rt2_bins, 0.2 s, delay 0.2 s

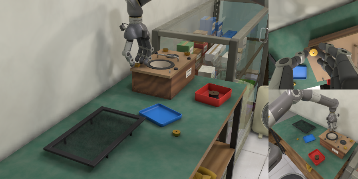R 733 -239 155, -2 -3 -100, -58 -81 3, 32, tips 0 -28 175, 30 26 178, 0 27 178, -30 26 178. Base. Camera 378 1218 683, 22 -88 -41, -97 -24 -1

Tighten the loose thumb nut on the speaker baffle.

0 127 128 128 128 128 213 201 128 128 128 128 128 128 128 128 128 128 128 128 128 128 128
